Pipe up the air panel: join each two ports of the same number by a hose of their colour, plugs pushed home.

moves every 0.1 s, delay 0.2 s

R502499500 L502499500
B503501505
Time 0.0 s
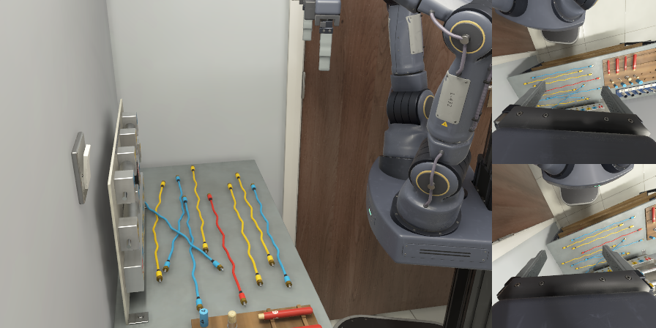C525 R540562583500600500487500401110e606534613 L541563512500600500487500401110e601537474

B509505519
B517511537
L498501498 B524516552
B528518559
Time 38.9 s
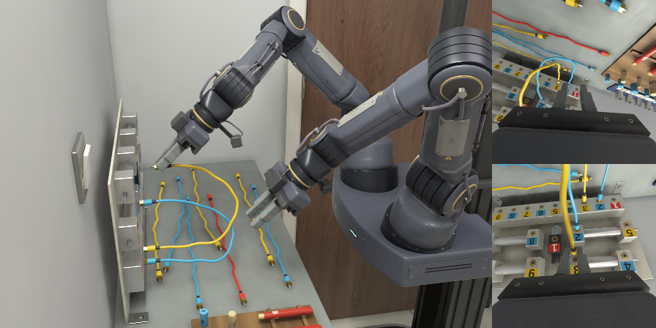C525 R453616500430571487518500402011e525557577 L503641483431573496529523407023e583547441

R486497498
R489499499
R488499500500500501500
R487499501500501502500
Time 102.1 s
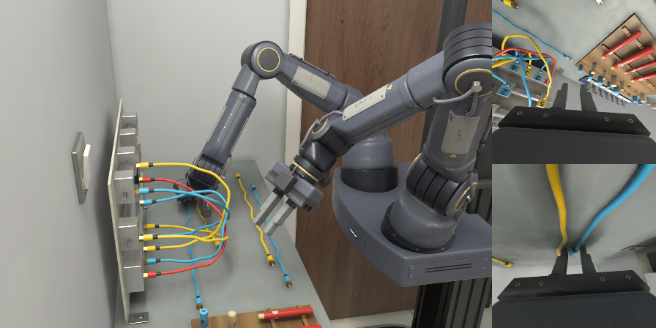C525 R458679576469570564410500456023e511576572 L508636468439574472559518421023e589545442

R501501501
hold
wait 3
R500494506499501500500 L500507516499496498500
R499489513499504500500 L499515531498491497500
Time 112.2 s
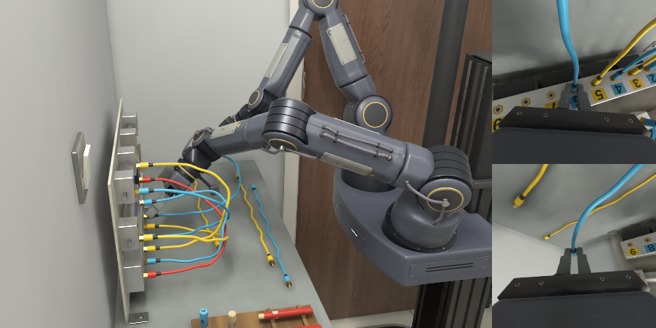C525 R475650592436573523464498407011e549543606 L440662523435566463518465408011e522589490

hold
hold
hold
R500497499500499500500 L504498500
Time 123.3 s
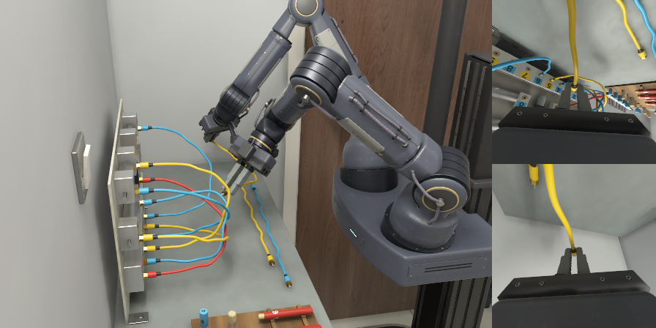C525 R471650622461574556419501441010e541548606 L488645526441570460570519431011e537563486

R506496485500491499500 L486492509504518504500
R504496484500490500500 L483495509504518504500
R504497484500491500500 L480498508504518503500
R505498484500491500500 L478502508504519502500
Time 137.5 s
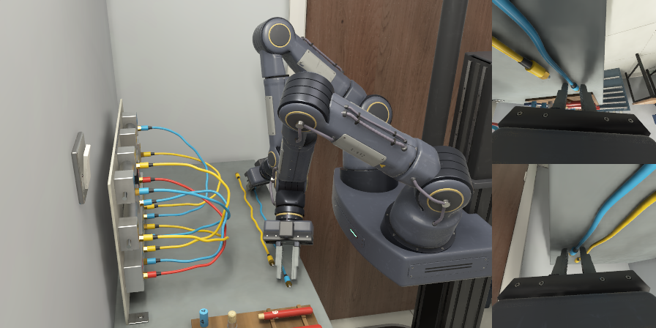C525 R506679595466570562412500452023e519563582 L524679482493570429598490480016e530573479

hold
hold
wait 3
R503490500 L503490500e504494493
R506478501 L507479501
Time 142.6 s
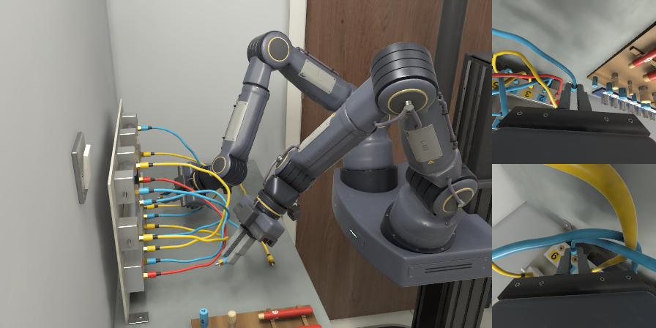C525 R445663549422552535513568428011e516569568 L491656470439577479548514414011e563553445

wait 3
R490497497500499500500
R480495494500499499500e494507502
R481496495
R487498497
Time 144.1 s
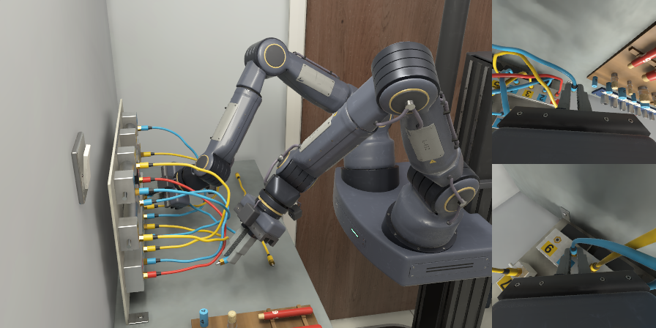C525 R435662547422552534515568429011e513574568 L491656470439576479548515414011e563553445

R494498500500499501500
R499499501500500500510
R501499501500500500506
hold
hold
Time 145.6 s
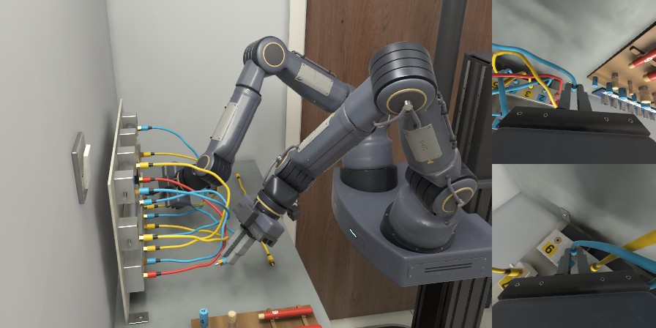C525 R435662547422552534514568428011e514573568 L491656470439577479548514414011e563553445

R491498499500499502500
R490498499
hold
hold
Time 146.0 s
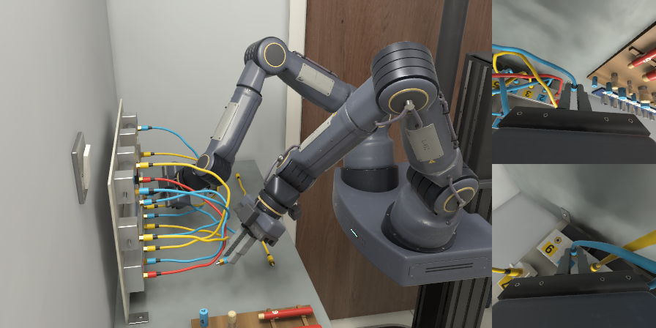C525 R435662547422552534515569429011e514573568 L491656470439576479548514414011e563553445

R491497500499498502500
hold
hold
R496498500500499501500
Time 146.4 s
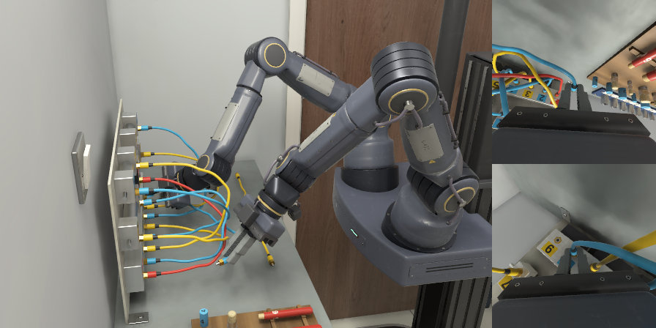C525 R435662547422552534515568429011e514573568 L491656470439577479548514414011e563553445

R500499501500500500512
R501499501
hold
hold
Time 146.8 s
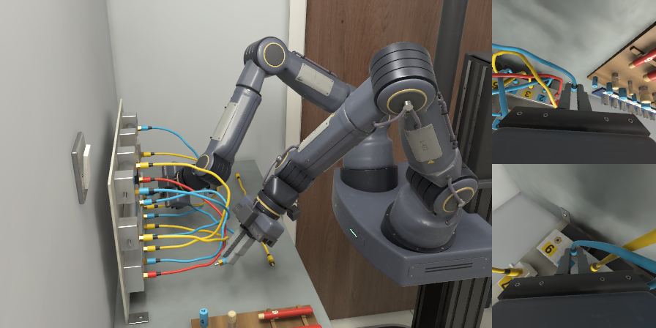C525 R435662547422553535514568428011e514573568 L490656470439577479548514414011e563553445

hold
hold
R505499501 L502497502
R520498502 L505488511503499498500
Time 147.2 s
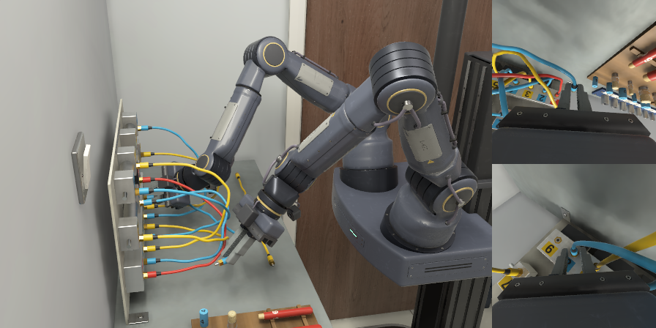C525 R435662547422552534515568429023e514573568 L491656470439577479548514414011e563553445

R534497503 L508478521506497496500
R533492500500500501500 L511472527508498495500
R523488495500501501500 L511471526509500494500e523489503
R523484490 L507470523510501493500
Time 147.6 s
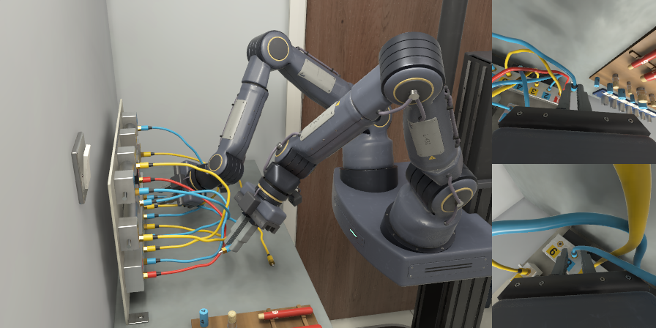C525 R444661548422552534515568429023e516569568 L493650476443580482551517416011e567549447

R528482488 L502469519510503493500
R531481488 L493470515508506493500
R531481488 L485473511506508492500
R531481488e513487499 L481476508504510493500
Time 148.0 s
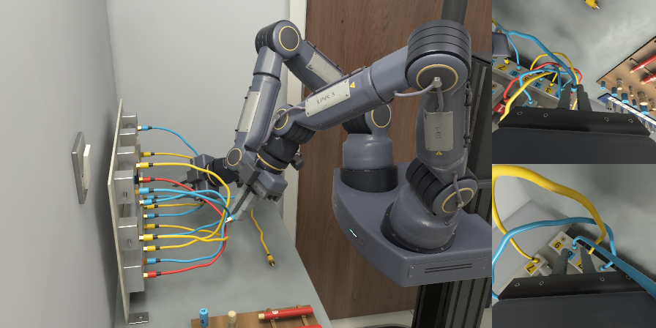C525 R455654543422552534514568428023e521563567 L495637485451587495551524417011e577545448

R531481488 L481479507502512494500
R532480488 L484480509499513496500
R531481491499500500500 L486480513496512498500
R530479504497499500500 L486479523494511502500
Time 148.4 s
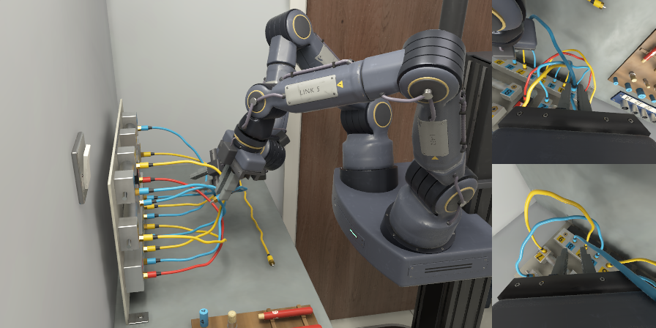C525 R469645538422551535513569428023e529555566 L486627489461592507538523410011e572549444

R529477518495497500500 L486480532492509505500e477503514
R531481527492495500500 L485486540491507508500e472504521
R534488529490494499500 L480495544490505512500e469504529
R536493529488494497500 L475506541490504515500e467507534
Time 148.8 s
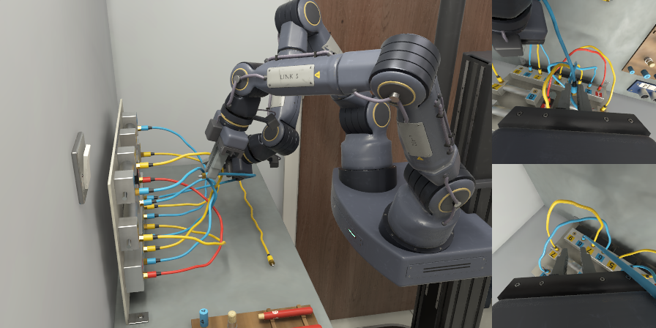C525 R475637544421550535508565425023e534550572 L480621501460592505525516405012e565550448

R538497528487494495500 L470515535490503517500e466510537
R502498493502498500500 L511493481502498496500e508499488
L520482464506497492500
hold
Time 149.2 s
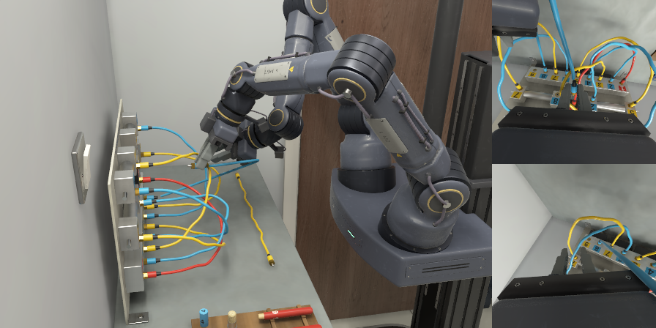C525 R478636559423551539494555417023e541544584 L473626520450587498518508402012e552553461

R504500499498490496500
R506501497
hold
hold
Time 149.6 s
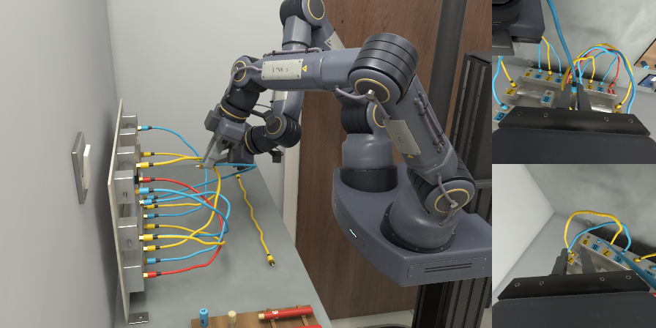C525 R477635554422548540496561420023e537547578 L478621511456590502521513403012e558551455

R502500499
R496503504
R494501510 L500499498
R493497517
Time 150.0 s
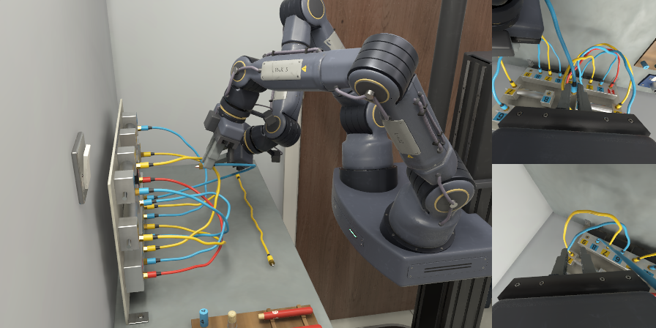C525 R475636554422549539498560420023e537547579 L478621511456590502521513403012e558551454

R493493521
R495490524
R498488523
R499487519
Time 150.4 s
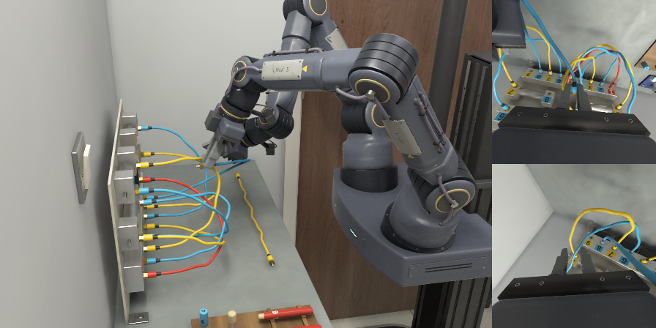C525 R473633562422550537501559420023e541544587 L478621510456590502521513403012e558551454

R499491512
hold
hold
R501499500
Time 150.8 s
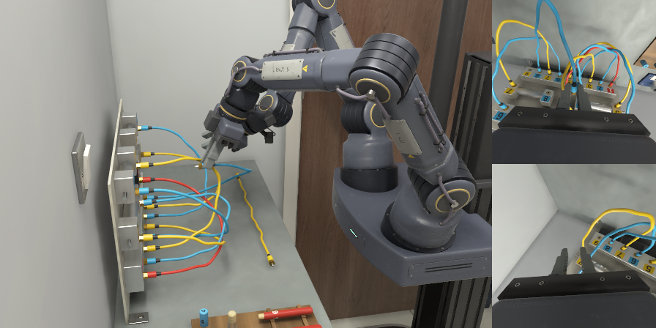C525 R472630568421550535502559420023e545542592 L478621510455589502521513403012e558551454

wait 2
R508496508 L501489500
R515494517499500500500 L500480501
R518495524492498501500 L500474505499501500500
R516498526485496502500 L498476509498501500500
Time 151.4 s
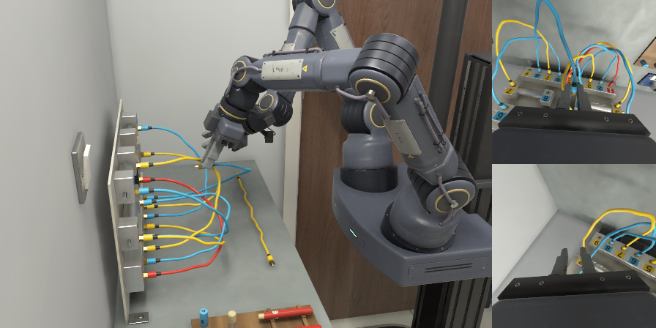C525 R473629569421550535502559420023e547542593 L478620510456590502521512403012e558551455

R514501527482496502500 L496486517497502500500
R513504527481496502500 L493497523496503499500
R512505523481497502500 L492503526495504499500
R511505518482497501500 L492504525495504499500
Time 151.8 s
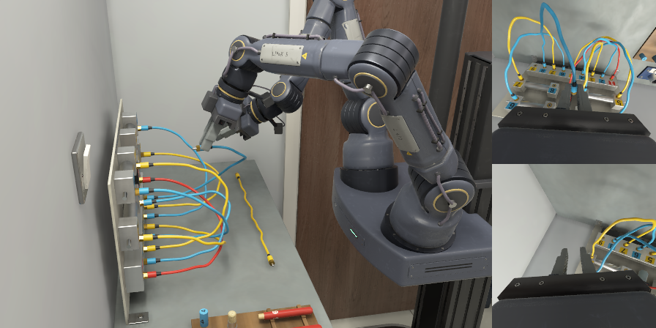C525 R479629580418553522505544410023e562538606 L476611514456590500520510402012e557550458

R510504512482497500500 L491507523496503500500e479511521
R510502506481498500500 L489511521497502500500e479513520
R509502498481499499500 L487516516498502500500e481514517
R507502491481499498500 L485519511498502500500
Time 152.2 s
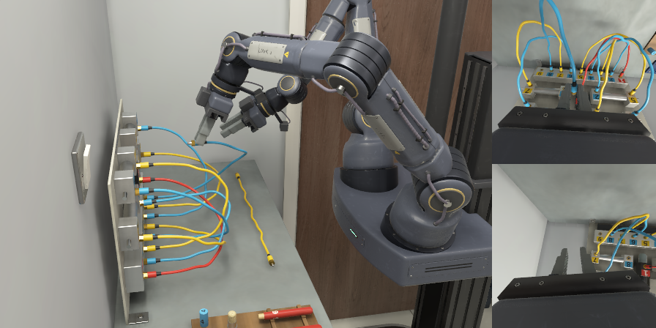C525 R484631588417556503509518402023e575538612 L472613525457590496515503401012e548554467

R506504485481499497500 L485521506
R506506482481499496500 L485523504
R505508481482499496500 L486522502
R505510481481498496500 L486522501
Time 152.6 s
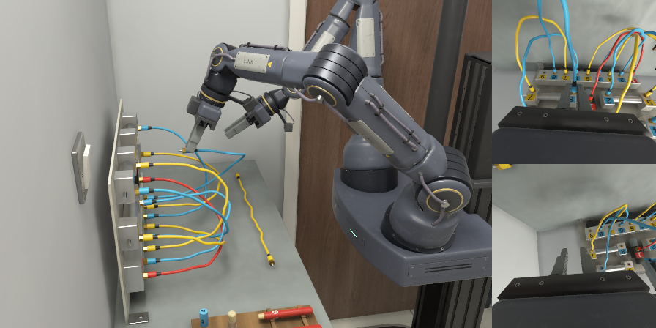C525 R487633584419556483510485402023e578538612 L465623531458590494512499401012e539561475

R505512484481498496500 L484521500
R506513487482497495500 L483521499
R507515491482496495500 L481519497
R507515496482496495500 L480514495
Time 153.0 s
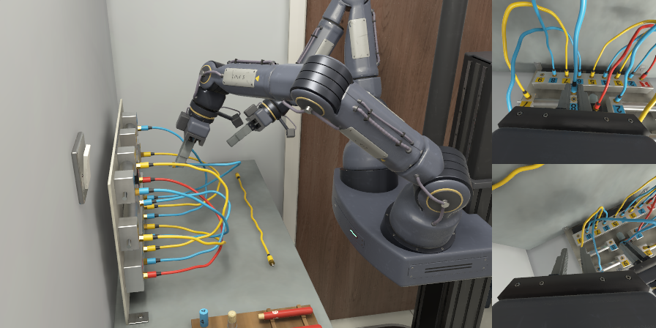C525 R489638578423555466510459410023e570539613 L458633531458590494512500401011e534567478

R507516499482496495500 L482508495
R507517501481495495500 L486504496
R506517502481495494500 L493500498
R503517502482495494500
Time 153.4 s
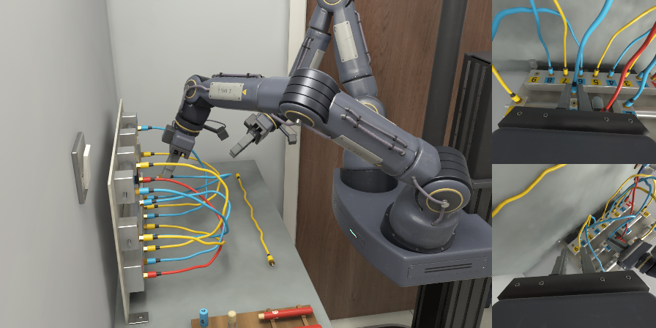C525 R491645576430549448511435425023e557545618 L449638530458590495512500401011e530573480

R499517500483496495500
R493517499483496495500
R485515498482496495500
R477514495482496496500
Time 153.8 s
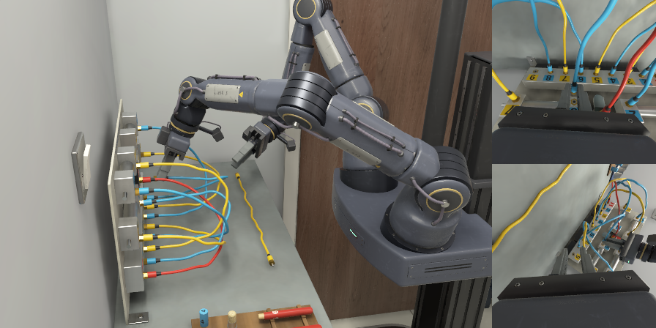C525 R491653577438538431509417446023e543556626 L448638530457590494512500401011e530573480

R466512491484497496500
R456511488484497496500
R452509485486496497500
R453507484489495497500
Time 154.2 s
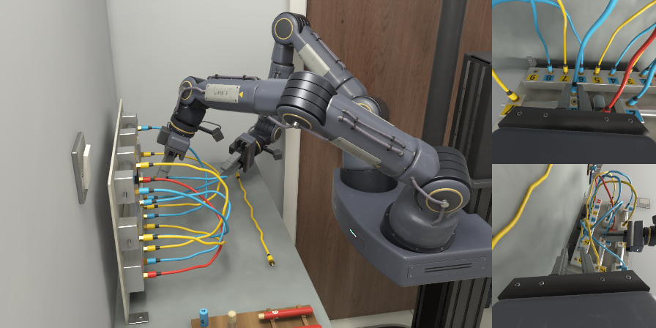C525 R481659575444524421506406467023e533568629 L448638530457590494512500401011e530573480

R453504483494493497500
R454502482499492498500
R456499479501491499500
R459499477501490499500
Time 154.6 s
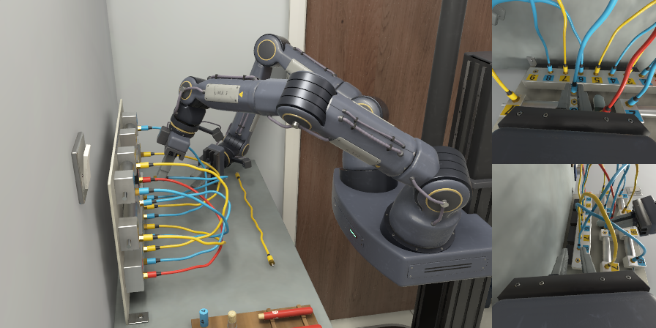C525 R460662569452513413503401484023e520583626 L448638530457590494512500401011e530573480

R466498476501489498500
R474498477501490498500
R485497485500494499500
R496498495
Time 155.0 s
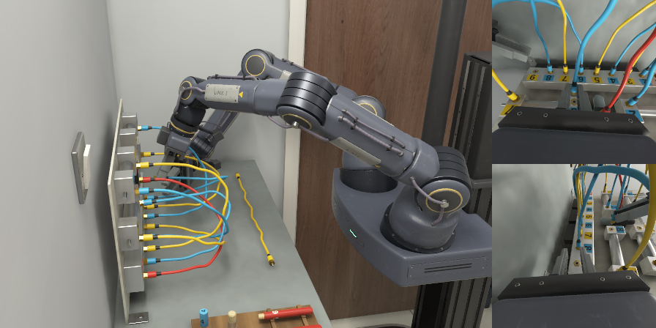C525 R443663559467515407503401483023e511592616 L448638530457590494512500401011e530573480

hold
hold
hold
hold
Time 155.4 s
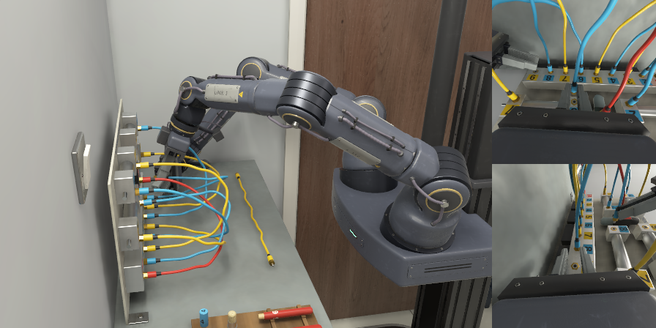C525 R439662556472515405502401484023e508595613 L448638530457590494512500401011e530573480

hold
R501499499
L500499499
Le497505499
R500499499
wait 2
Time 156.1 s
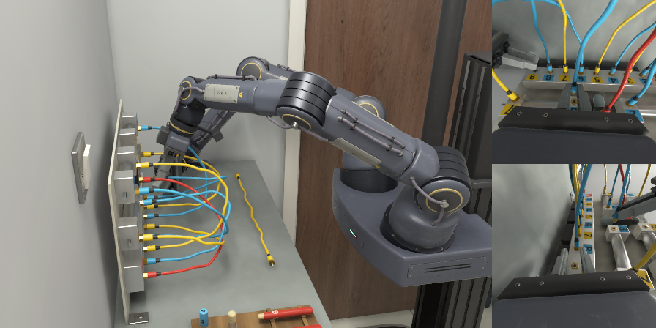C525 R439662556472515405502401484023e508595613 L448638530457590495512500401011e529574479

L500496498501499499500
L498494497501498499500
L495495497501499499500
L493498497
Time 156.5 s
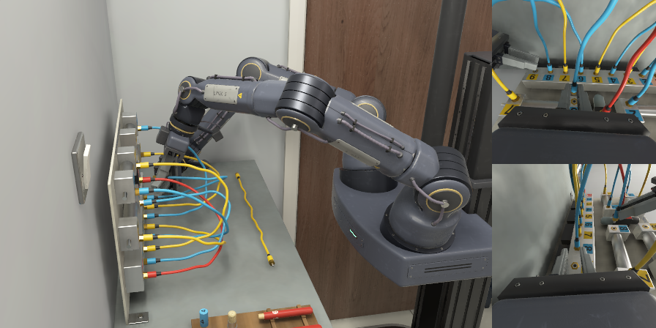C525 R438662556472515405502401484023e508595613 L447638530458591495513500401011e529574479

L493499497
L493499498
L491499497500499502500
L488499495500499503500
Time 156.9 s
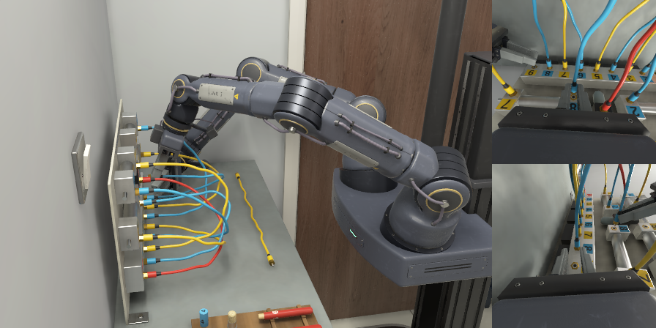C525 R438662556472515405502401484023e508595613 L444637529459591495514501401011e528575481

L486499494499500503500
R501499499 L484499493499499504500
L485499493
hold
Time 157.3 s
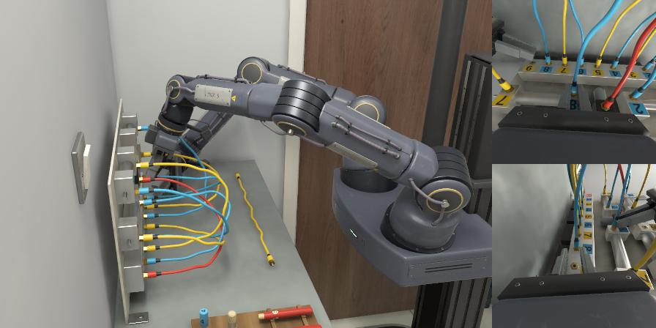C525 R439662556472515405503401484023e508595613 L441637528458591495514500401011e527578483

hold
R498499488500498500500 L486499493
R495498478500497500500 L485499493
R495499476 L493499496500500503500
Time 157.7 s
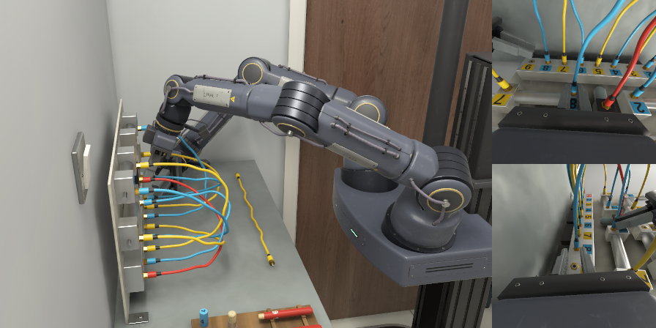C525 R439662555472515405503401484023e508596612 L440637528458591494515500401011e527579484

R495500482501498500500 L501499498500500502500
R498500489 L503499499
L503499499
hold
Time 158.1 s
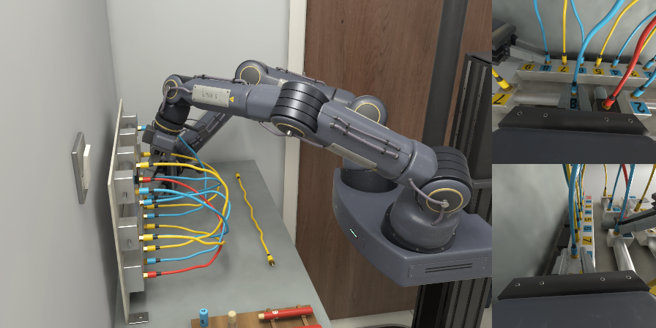C525 R436662546476516404503401483023e505597607 L440637528459591494515500401011e527578483

R502498500500500500477 L502499499500500500512
hold
hold
hold
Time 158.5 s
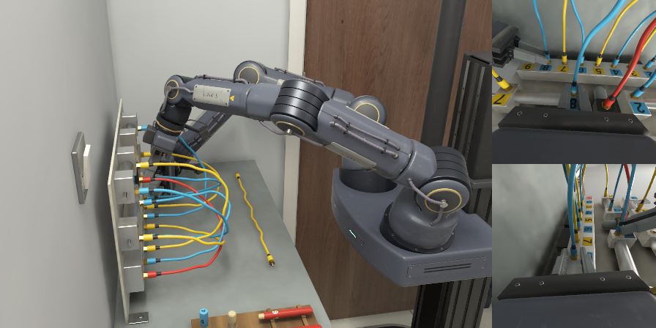C525 R436662546476516404503401483023e506596607 L440637528458590494515500401011e527577483

hold
hold
R501498499
R498498499500501501500
R494498498500502501500
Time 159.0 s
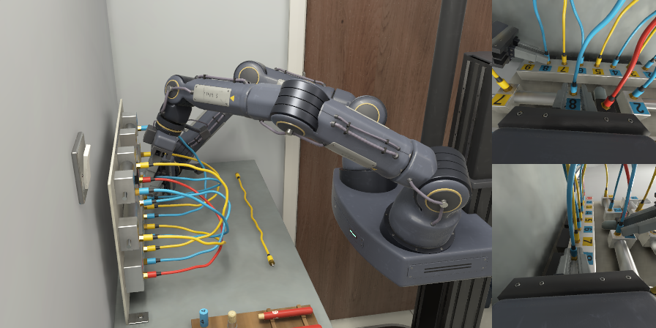C525 R436662546476516404503402483012e506596607 L441637528458591494515500401023e527577483

R491497497500503501500
R488497497500504501500
hold
R488497498
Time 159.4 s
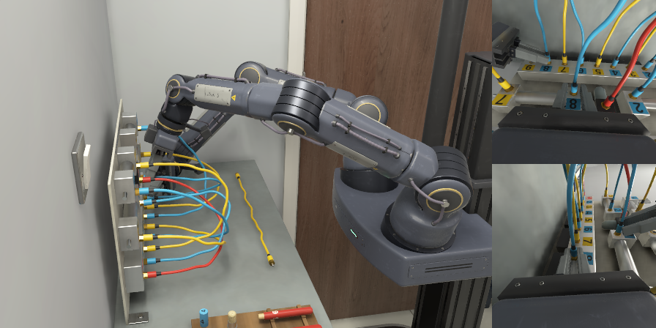C525 R436662546475516404503402483012e506597607 L441637528458591494515500401023e527577483

hold
hold
hold
R488497497
hold
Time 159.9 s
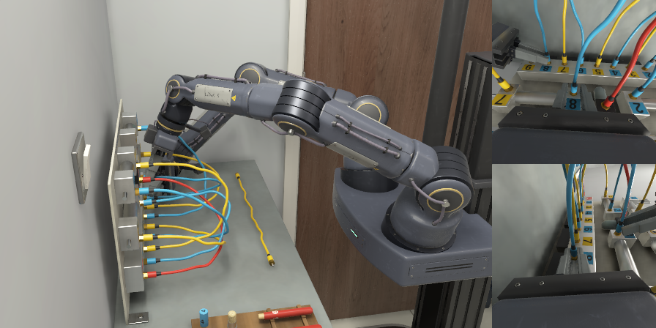C525 R436662546476516404503401483012e505598607 L441637528458591494515500401023e527578483

L499500498
hold
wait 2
R495498498500503501500
R500498499500502501511
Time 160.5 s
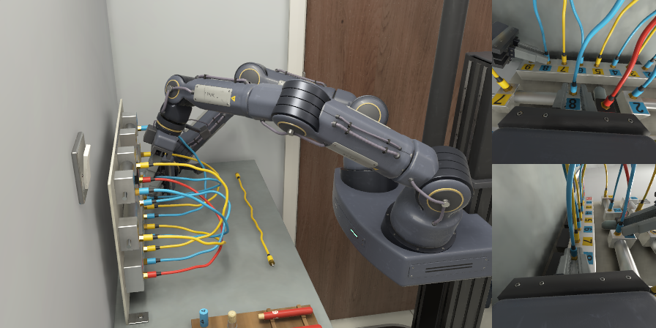C525 R436662546476516404503401483012e505598607 L441637528458591494515500401023e527578483

R502499499
hold
hold
hold
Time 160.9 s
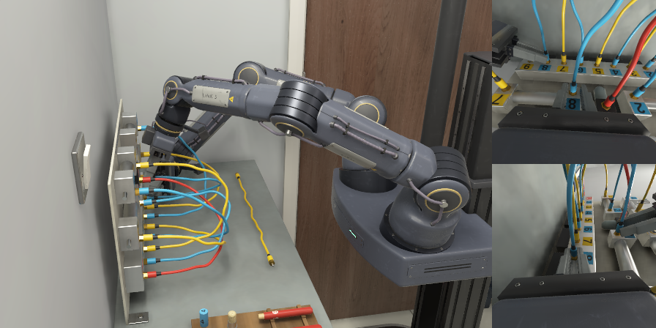C525 R436662546476515404503401483012e506596607 L440637527458591494515500401023e527578483

hold
hold
hold
hold
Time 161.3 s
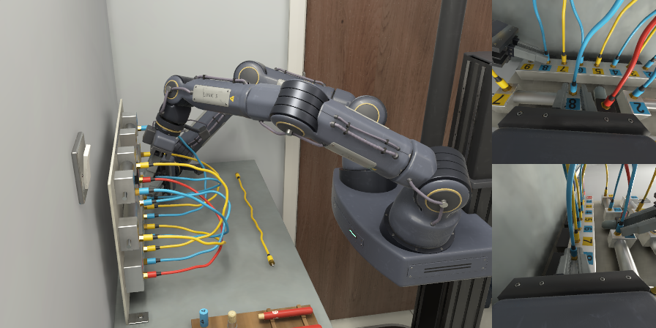C525 R436662546475515404503401483017e506596607 L440637527458591494515500401023e527577483

hold
R502499502 L504499500500500500505
R504499512500501500500 L518498503
R508499524501503501500 L532496505e509484486
R517499533500507502500 L534493505500501500500
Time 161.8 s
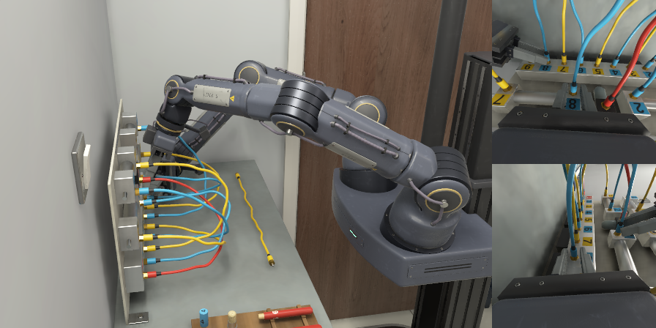C525 R437662546475515404503401483023e506596607 L441637528458591494515500401023e527577483

R527500536500511502500e518482531 L529489505501501500500
R536501532500513502500 L526483504501501500500
R542499526500512502500 L525476503
R544498519499510502500 L525466502
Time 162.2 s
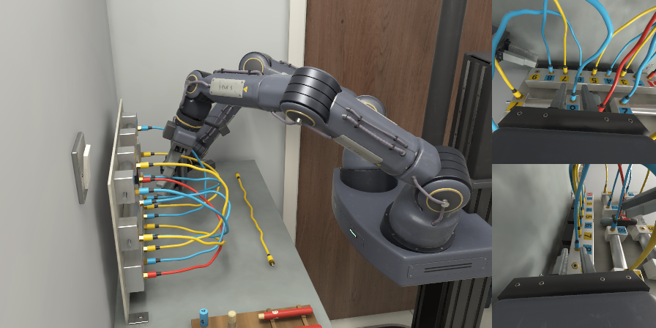C525 R445662561462515409503402483023e514588620 L455633530458590495514501401028e534567476

R546497517500509502500 L527460500501500500500
R549495516505507503500 L528462499501498501500
R549492514509506503500 L528470497500496501500
R550490513513504504500 L528478496500494502500e518486494
